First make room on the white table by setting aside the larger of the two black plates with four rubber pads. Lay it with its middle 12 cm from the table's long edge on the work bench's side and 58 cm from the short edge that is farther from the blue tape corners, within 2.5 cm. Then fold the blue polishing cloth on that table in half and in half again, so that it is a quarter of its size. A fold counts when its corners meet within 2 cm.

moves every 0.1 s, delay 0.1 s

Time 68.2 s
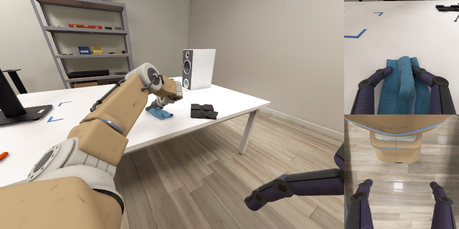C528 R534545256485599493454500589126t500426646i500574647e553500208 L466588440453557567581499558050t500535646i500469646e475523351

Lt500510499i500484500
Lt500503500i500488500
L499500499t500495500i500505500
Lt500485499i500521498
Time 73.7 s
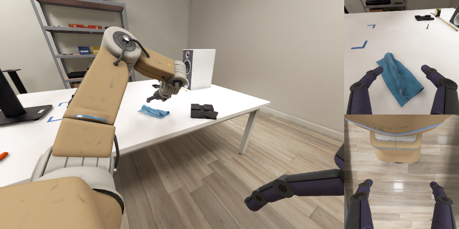C528 R535545256485599493454500589126t500426646i500574647e553500208 L479565420468554578593499538084t500551646i500450647e462500341

Lt500498500i500501500
L500498499500500500500t500493500i500505500
L499499498499501502500t500497499i500505500
L496505500497502508500t500491500i500512500
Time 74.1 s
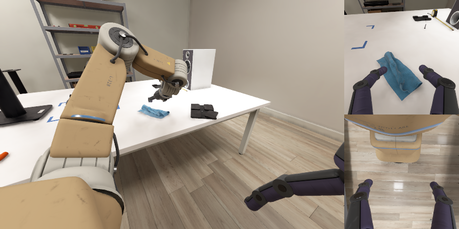C528 R535545256485599493454500589126t500426646i500574647e553500208 L480565420468554578593500538072t500547647i500458647e463500341

L494512502495504514500t500491500i500506500
L493514503495504517500t500489500i500505500
L493514502495504517500t500499499i500503499
L494517501495504515500t500494498i500514497
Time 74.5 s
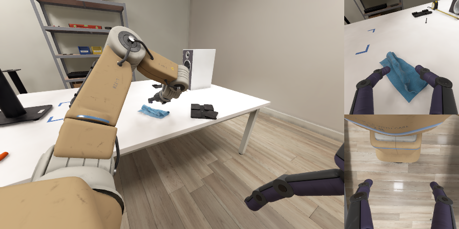C528 R535545256485599493454500589126t500426646i500574647e553500208 L477571421461552576592521533052t500536646i500467647e470504343

L495520499496503511500t500495500i500502500
L497520497498502506500t500490499i500510498
L499517493t500498501i500495501
L499511486
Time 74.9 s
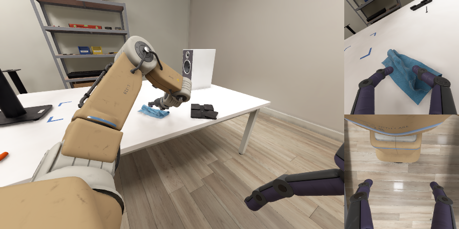C528 R534545256485599493454500589126t500426646i500574647e553500208 L476579421457550575590535528038t500529645i500475645e474508345

L499505481
L500503479t500501500
L499503479
L498503482500499500500
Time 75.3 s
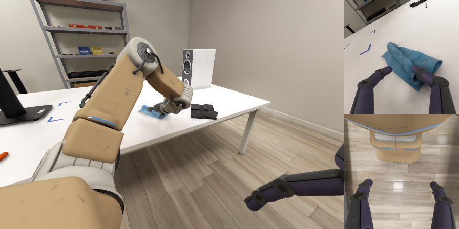C528 R534545256485599493454500589126t500426646i500574647e553500208 L476583414458550575590535528044t500531646i500470646e475507344

L494503487500498500500
L489501497500496500500
L484499505500494500500
L482498509500494500500
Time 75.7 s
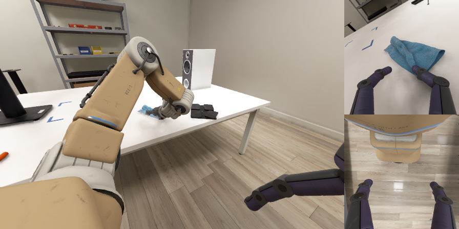C528 R534545256485599493454500589126t500426646i500574647e553500208 L473584410456550574589534530045t500531646i500470646e475507344

L482498510500494500500
L482497510500494500500
L482497510500495500500
L482497510501495500500
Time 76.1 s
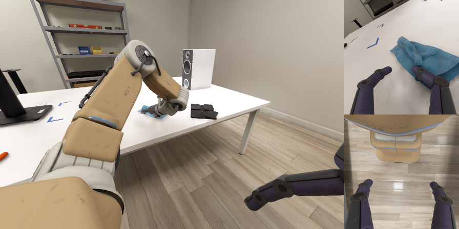C528 R535545256485599493454500589126t500426646i500574647e553500208 L465584415448551569586535539045t500531646i500470646e471509346

L482498511501494500500
L483498512500493500500
L484497513500493500500
L485496513500493500500
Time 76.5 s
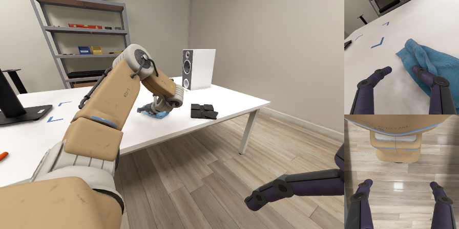C528 R535545256485599493454500589126t500426646i500574647e553500208 L457584420442551564582535546045t500531646i500470646e471512348

L485497513500493500500
L484497513500493500500
L484497513501494500500
L484496513501494500500
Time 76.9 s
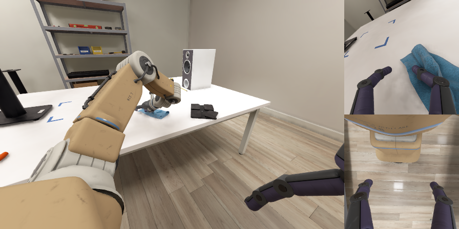C528 R535545256485599493454500589126t500426646i500574647e553500208 L451584426436551557576535554045t500531646i500470646e472517350

L486496512501495500500
L492496506500497500500
L497497501
hold
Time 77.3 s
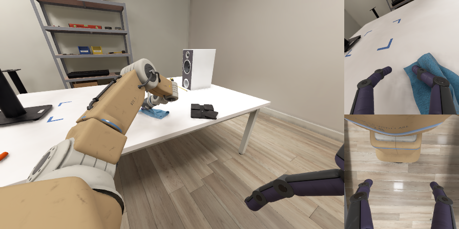C528 R535545256485599493454500589126t500426646i500574647e553500208 L446583430432551554573535559045t500531646i500470646e473520351

hold
L499487497t500507500i500492500
L499476494501502499500t500517500i500482500
L507473491502507496500
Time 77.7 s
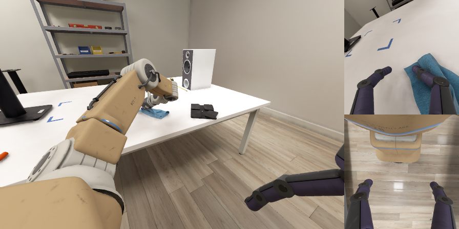C528 R535545256485599493454500589126t500426646i500574647e553500208 L446580429433551554573535559051t500534646i500467646e471516349

L514477490503512493500t500511500
L519482490504515491500e464477489
L520487490504515491500i500498500
L521489490503516491500
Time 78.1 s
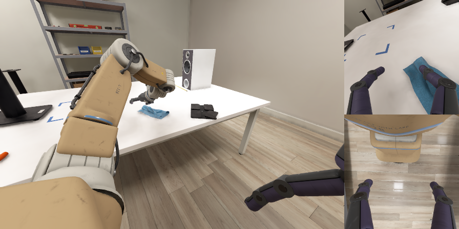C528 R534545256485599493454500589126t500426646i500574647e553500208 L452573427446554565584526548078t500548646i500453646e461507346

L520488491503516491500
L520489491503516490500
L520489491504515491500
L521488491504516491500
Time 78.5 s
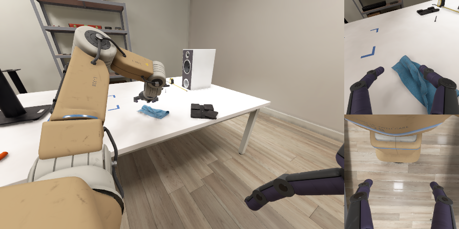C528 R534544256485599493454500589126t500426646i500574647e553500208 L462568423473556578596510526080t500548646i500452646e442502339

L519489492503515491500
L512493494502510494500
hold
L501498499
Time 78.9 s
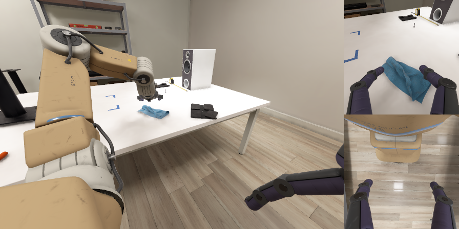C528 R535544256485599493454500589126t500426646i500574647e554500208 L469565421492554584600500509080t500548646i500452646e433502336

hold
L499499500500499500500t500494500i500506500
L500506502502494504500t500488500i500512500
L501513506505488507500i500512500
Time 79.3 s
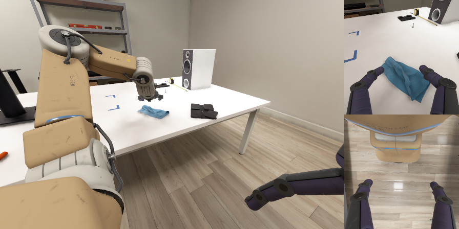C528 R535544256485599493454500589126t500426646i500574647e553500208 L469565421492555583600500510078t500548646i500453646e433502337

L502518508506486509500t500489500i500512500
L501519507506486509500t500498500i500504500
L500520506505487509500t500490498i500515497
L499521506505488508500t500497500i500504500
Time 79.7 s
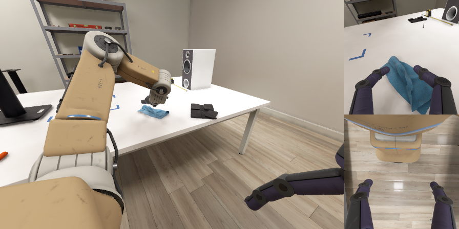C528 R534544256485599493454500589126t500426646i500574647e553500208 L469572424471546584596510528052t500535646i500466647e454505344

L497521504503493505500t500489498i500515497
L495519502t500501501i500497502
L493515502500499500500
L491512503i500493502
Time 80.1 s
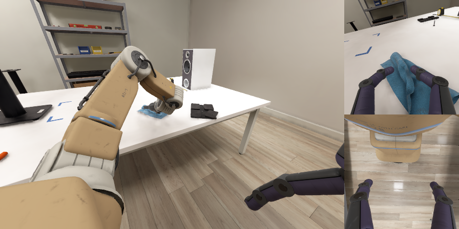C528 R534544256485599493454500589126t500426646i500574647e553500208 L468582426458540582591516539036t500528645i500475646e469514349

L490506504
L489501504500499500500
L488498505
L487498505500499500500
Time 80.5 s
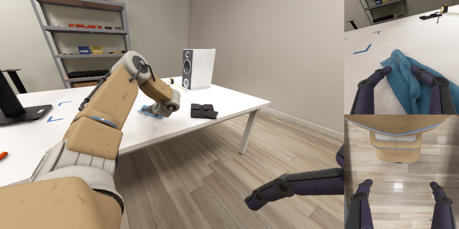C528 R534544256485599493454500589126t500426646i500574647e553500208 L464585428457540581590515540045t500531646i500470647e467516350

L488497505500499500500
L488497505500498500500
L489496506500497500500
L489494506501495500500
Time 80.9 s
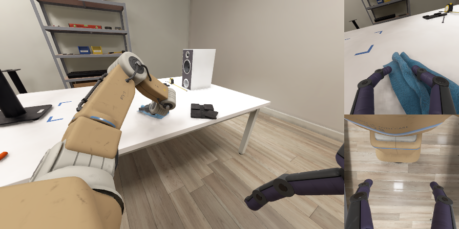C528 R534544256485599493454500589126t500426646i500574647e553500208 L459585431455540580589516542045t500531646i500470647e464516350

L490493506501493500500
L491491506500492500500
L492490506500492500500
L493489505500491500500
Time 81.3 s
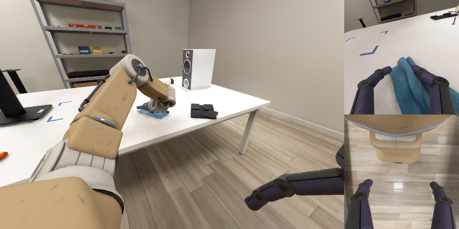C528 R534544256485599493454500589126t500426646i500574647e553500208 L454583434447540575584516551045t500531646i500470647e467518351

L493488505500490500500
L495488504500491500500
L496492501
L498496499500498500500
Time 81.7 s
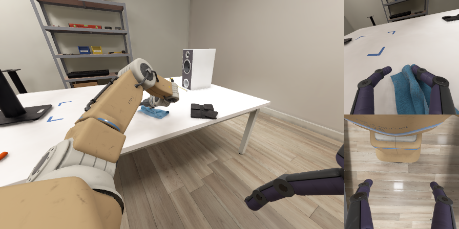C528 R534544256485599493454500589126t500426646i500574647e553500208 L452579436438540568578516561045t500531646i500470647e472521351

L499497499
hold
hold
L506500501503498493500t500495500i500505500
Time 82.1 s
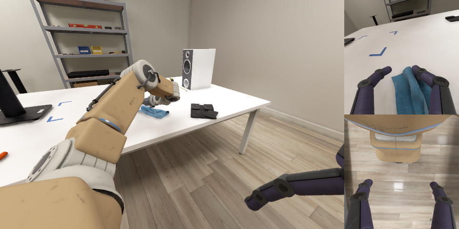C528 R534544256485599493454500589126t500426646i500574647e553500208 L452579437437540567576516563045t500531646i500470647e473521351

L511502503506497486500t500494499i500508498
L509505502505497487500t500496500i500505500
L504508501502497493500t500494499i500510498
L501511500500498497500t500487496i500518494
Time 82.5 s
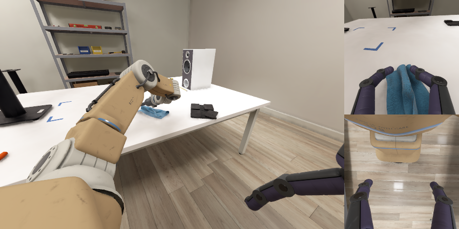C528 R534544256485599493454500589126t500426646i500574647e553500208 L455580438441545567576502565034t500526646i500475646e472521352

L501511500500499498500t500500501i500499500
L499506499t500504501
hold
L499498498
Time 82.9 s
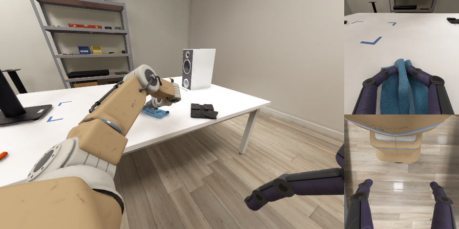C528 R534544256485599493454500589126t500426646i500574647e553500207 L455586438441547566574499567029t500524646i500479646e473525352

hold
Lt500494500i500505500
Lt500488500i500511500
Lt500488500
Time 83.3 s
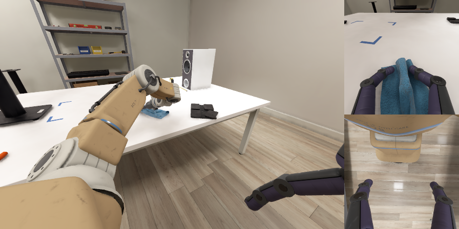C528 R534544256485599493454500589126t500426646i500574647e553500208 L455586438441547566574499567029t500523646i500478646e473525352

hold
Lt500497499i500505499
Lt500494498i500510497
Lt500492496i500512495
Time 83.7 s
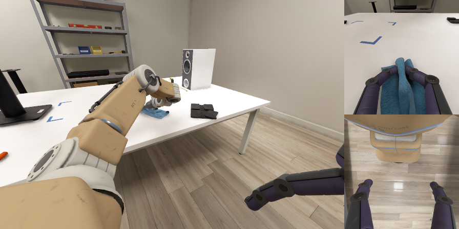C528 R534544256485599493454500589126t500426646i500574647e553500208 L455585438441547566574499567007t500512645i500488645e473525352

Lt500493497
Lt500494498i500507497
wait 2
L501491500499501500500i500508497
L502483502499503499500
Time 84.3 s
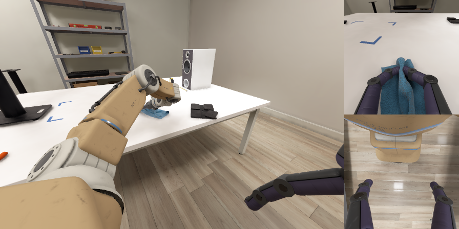C528 R534544256485599493454500589126t500426646i500574647e553500208 L455585438441547566574499567000t500509644i500492644e473525352

L503479505498505500500
L504481507497506501500
L508483510497508502500
L509486512497510504500
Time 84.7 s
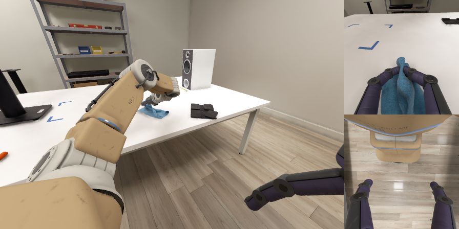C528 R534544256485599493454500589126t500426646i500574647e553500208 L457579441445549567578502562000t500509644i500492644e472521351

L511492514496511505500
L511498515496512506500
L510503515496512506500
L508504513497510506500
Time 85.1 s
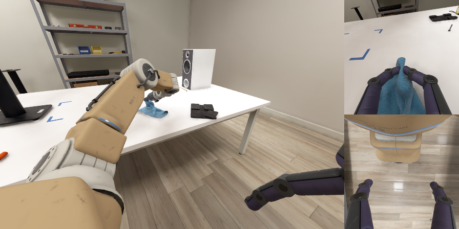C528 R534544256485599493454500589126t500426646i500574647e553500208 L462577448453550573587512548000t500509644i500492644e473521351

L505502507499506504500
L502500501500503501500
hold
hold
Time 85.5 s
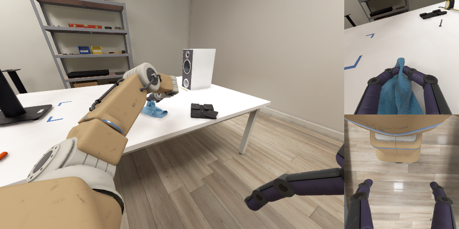C528 R534544256485599493454500589126t500426646i500574647e553500207 L465578451457549575590517540000t500509644i500492644e474523351

L499502498501498497500
L498506497503496495500
L496505494505494491500
L495501490507493488500
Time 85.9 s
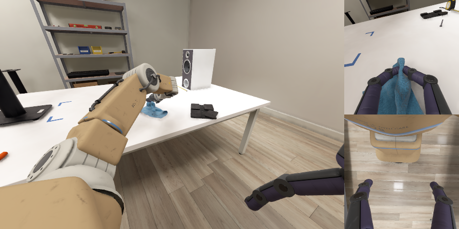C528 R534544256485599493454500589126t500426646i500574647e553500208 L464580451456550575589513543000t500509644i500492644e474524352

L494499488507491487500
L493500489508491487500
L494503489508491487500e488504504
L494505489509490488500
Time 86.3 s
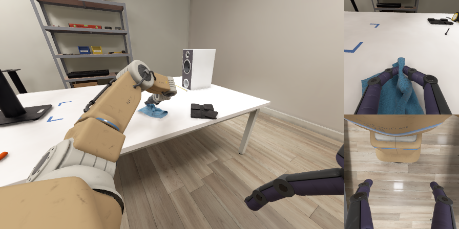C528 R534544256485599493454500589126t500426646i500574647e553500208 L462582447457549575583490555000t500509644i500492644e466521352

L494506490509490488500
L494506490508491489500
L496502493506495492500
L498499497502498497500
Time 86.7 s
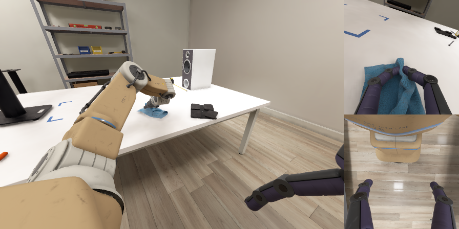C528 R534545256485599493454500589126t500426646i500574647e553500208 L460585443455548575572470562000t500509645i500492644e463523353

hold
hold
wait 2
Lt500501499i500501499
Lt500511501i500489501
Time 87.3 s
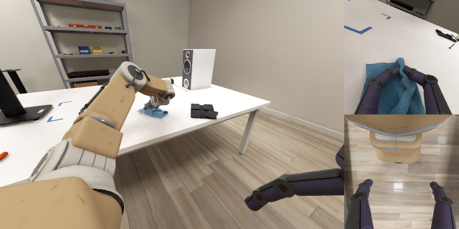C528 R535545256485599493454500589126t500426646i500574647e553500208 L460585443455548575571469563000t500509645i500492644e463523353

Lt500517501i500482502
Lt500516502
hold
hold
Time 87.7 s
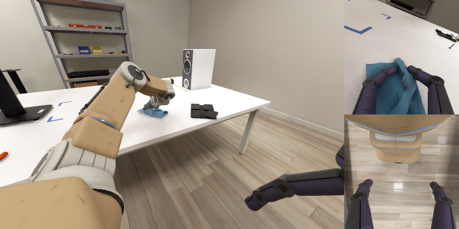C528 R534545256485599493454500589126t500426646i500574647e553500208 L460585443455548575571469563031t500525646i500477646e463523353

hold
hold
hold
L500492499495503505500t500504500i500495500
L500486500490507510500
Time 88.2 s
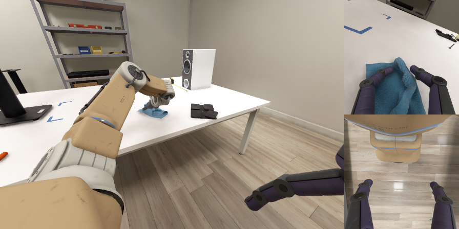C528 R534545256485599493454500589126t500426646i500574647e553500208 L460585443455548575572470563036t500527646i500474646e463523353

L500484501488508512500
L498487502489508513500
L496491503489508514500
L495494504490508515500
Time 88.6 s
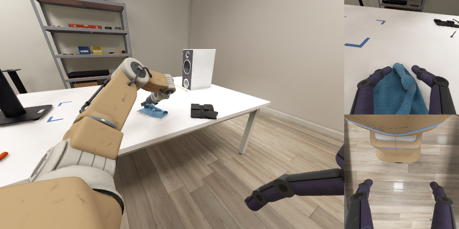C528 R535545256485599493454500589126t500426646i500574647e553500208 L459580444454552572582494557044t500531646i500470646e465520352

L494496503491507515500
L493496503491507515500
L492497503491507515500
L492498502492506514500
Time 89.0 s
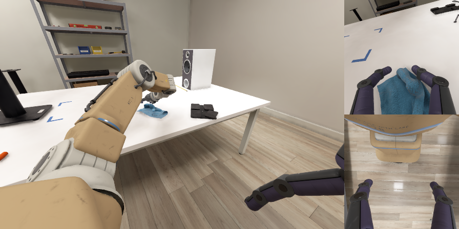C528 R534545256485599493454500589126t500426646i500574647e553500208 L456579447450552569586523545044t500531646i500470646e471522352

L490500498494504510500
L488502493497502505500
L487503489499500502500
L488503487
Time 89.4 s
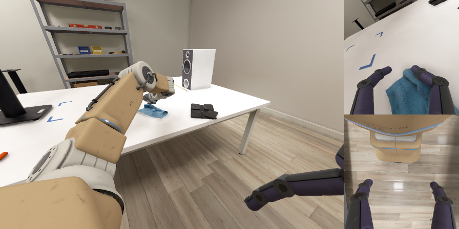C528 R534545256485599493454500589126t500426646i500574647e553500208 L452581445447550568585535540044t500531646i500470646e470521352

L489502486500498500500
L490501486
L490502486500497500500
L490501486
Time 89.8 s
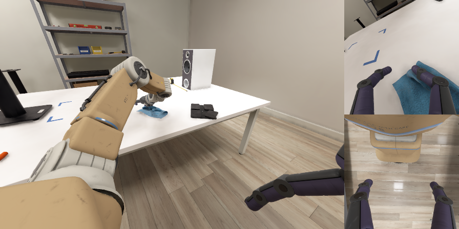C528 R535545256485599493454500589126t500426646i500574647e553500208 L448582440446550567584535542044t500531646i500470646e466519351

L490501486500498500500
L490500485500498500500
L490500485500497500500
L490500484
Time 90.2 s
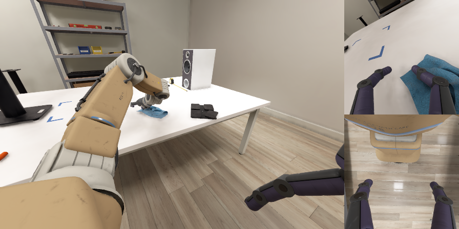C528 R535545256485599493454500589126t500426646i500574647e553500208 L444584434443550565582535545044t500531646i500470646e461516351

L490499484500498500500e488500500
L489498484500498500500e489500500
L489496483500497500500e492497498
L491492483e498490495
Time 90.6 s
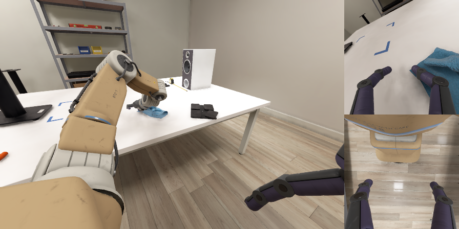C528 R534545256485599493454500589126t500426646i500574647e553500208 L440584428442550564581535547044t500531646i500470646e456515350

L496483483e501483491
L504474484501500498500e500479488
L522473487503504493500
L540476491505508488500
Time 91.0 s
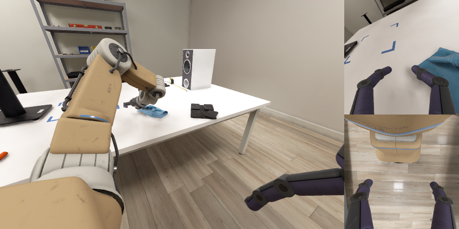C528 R534544256485599493454500589126t500426646i500574647e553500208 L440577422443551564582532548044t500531646i500470646e454508346

L549479493506510486500
L551480494506510486500
L551481494506510485500
L548482494505510486500
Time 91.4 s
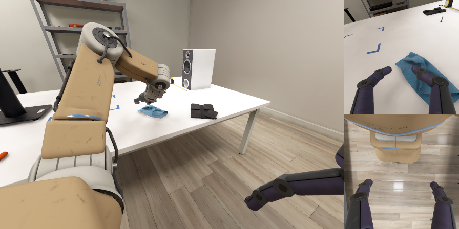C528 R534544256485599493454500589126t500426646i500574647e553500208 L464568419466555577593508535045t500531646i500470646e451500340

L530487496503507491500
hold
hold
hold
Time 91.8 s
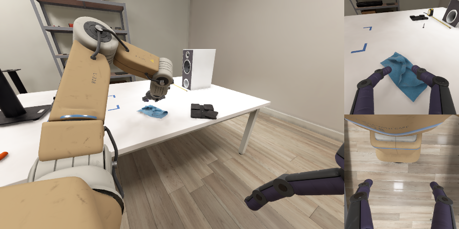C528 R534544256485599493454500589126t500426646i500574647e553500208 L472565419475555580596500530045t500531646i500470646e450498339

L496512498502507500500t500494500i500505500
L493526497503514500500
L492533496503518500500
L493531496503517501500t500496500i500505500
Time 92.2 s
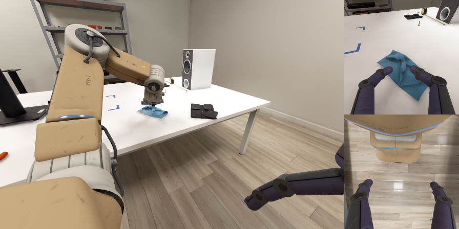C528 R534544256485599493454500589126t500426646i500574647e553500208 L470574418489552584599499514035t500525646i500474646e439504340

L495528496503513500500t500498500i500501500
L497525497502508500500t500495499i500506499
L499518498t500499500i500502500
L499512499500501500500t500496499i500504499
